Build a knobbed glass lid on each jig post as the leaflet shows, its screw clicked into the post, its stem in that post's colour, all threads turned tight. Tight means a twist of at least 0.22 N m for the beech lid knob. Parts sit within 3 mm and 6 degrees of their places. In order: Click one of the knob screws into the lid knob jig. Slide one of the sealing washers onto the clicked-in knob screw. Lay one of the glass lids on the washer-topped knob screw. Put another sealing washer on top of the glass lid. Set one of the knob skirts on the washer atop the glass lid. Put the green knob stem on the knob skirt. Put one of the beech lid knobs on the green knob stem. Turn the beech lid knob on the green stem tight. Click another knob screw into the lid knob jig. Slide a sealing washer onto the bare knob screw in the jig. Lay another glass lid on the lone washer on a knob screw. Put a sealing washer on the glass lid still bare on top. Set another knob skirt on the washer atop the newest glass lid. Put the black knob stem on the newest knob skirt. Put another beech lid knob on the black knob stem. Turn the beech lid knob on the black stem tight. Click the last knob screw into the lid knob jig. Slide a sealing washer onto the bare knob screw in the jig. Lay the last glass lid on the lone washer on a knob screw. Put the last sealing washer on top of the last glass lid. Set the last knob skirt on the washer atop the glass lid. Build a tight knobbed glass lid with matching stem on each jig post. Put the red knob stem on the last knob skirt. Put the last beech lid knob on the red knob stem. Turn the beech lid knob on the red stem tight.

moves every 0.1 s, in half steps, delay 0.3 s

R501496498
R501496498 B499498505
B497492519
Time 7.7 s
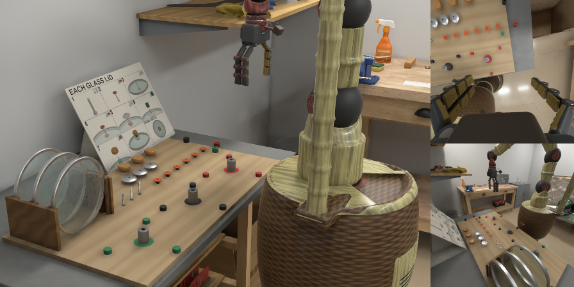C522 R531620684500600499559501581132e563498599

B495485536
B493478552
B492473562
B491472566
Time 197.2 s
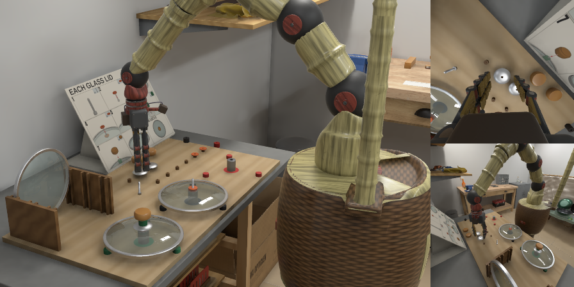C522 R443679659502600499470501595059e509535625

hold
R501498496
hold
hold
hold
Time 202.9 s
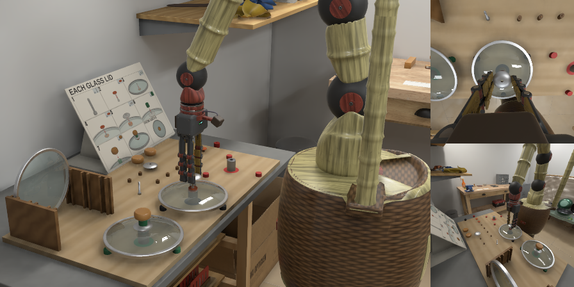C522 R486668615501600499546501589045e537508600

R504508501
R501510503
R501508503
hold
hold
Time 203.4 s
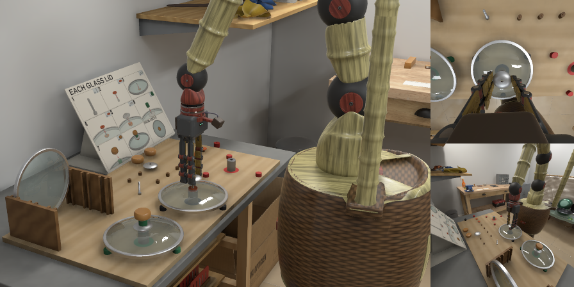C522 R486669615501600499546501589045e536508600

hold
hold
hold
hold
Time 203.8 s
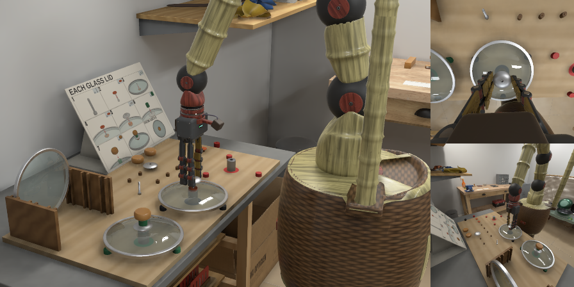C522 R486670615501600499546501589045e535509601

hold
R504508501
R504522501
R502526501
R502520501500500500511
R504508501
hold
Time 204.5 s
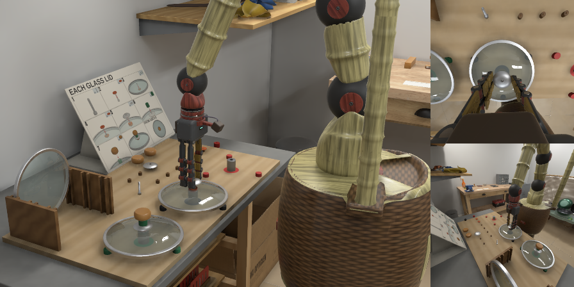C522 R486672615501600499546501589045e533510601

hold
R502498501
hold
hold
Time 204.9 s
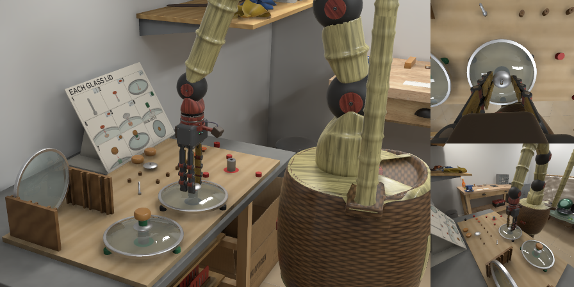C522 R486675615501600499546501589051e531512602

hold
R503478503
R503460510500500500477
R500448534
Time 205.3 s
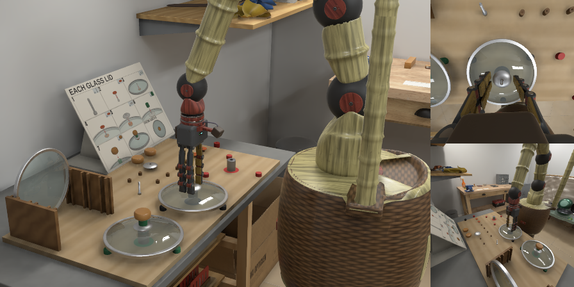C522 R486675615501600499546501589056e531512602

R499450561
R493458589
R491472603
R491484610
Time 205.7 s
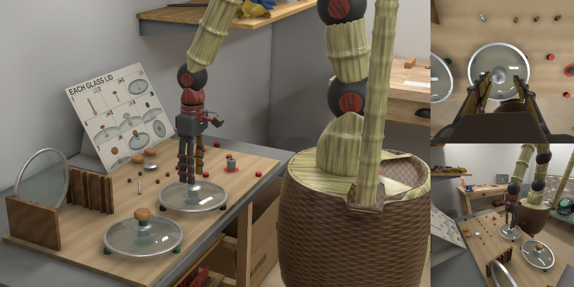C522 R486668619500600499546501589054e536509602

R491488612
R492492612
R492496612
R492502612
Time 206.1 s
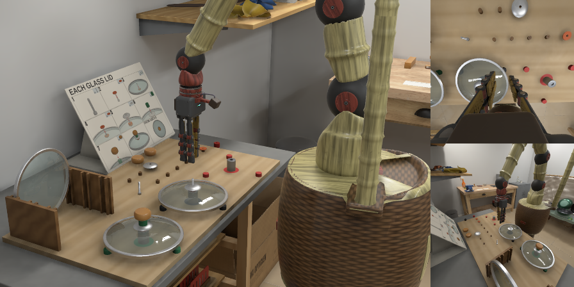C522 R483663641500600498546502589033e539508610

R491504610
R491506610
R491508610
R491510610
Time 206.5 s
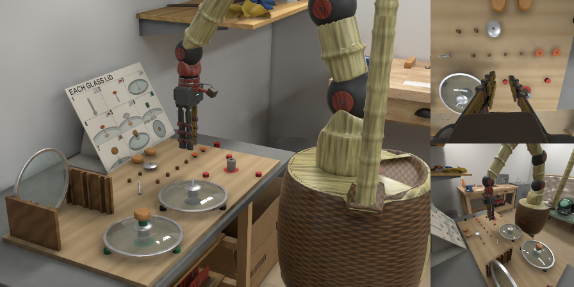C522 R481663667501600498546502589033e536514625

R492512608
R492514608
R492516608
R491520605
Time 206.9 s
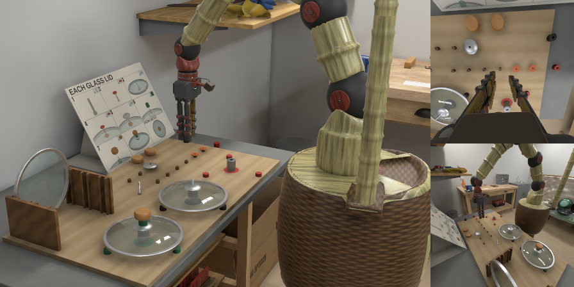C522 R479665688501600498546502589033e534520635

R491522603
R491522599
R494526592
R494526573
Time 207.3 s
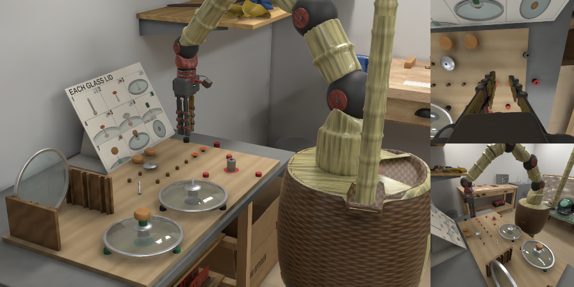C522 R477669711501600498546502589033e531531648

R495528554
R495524530
R500520513
R502510501
